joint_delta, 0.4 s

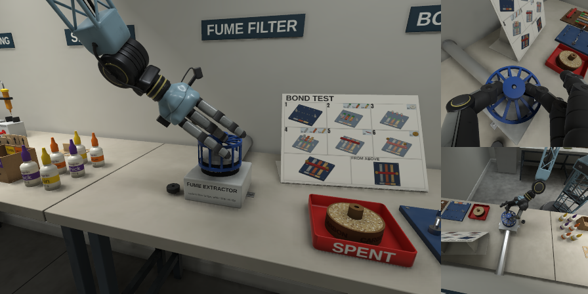R joints 23 55 32 101 33 -29 39, 942 0 177, 77 -3 -64, -3 -100 2, 38, tips 0 -33 175, 30 94 177, 0 28 177, -30 94 177. Torso joints 589. Camera 720 -564 334, 36 88 -31, 93 -38 0

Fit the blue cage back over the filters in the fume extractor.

R500509500497494496502485t500518495i500500500m500474491r500500500
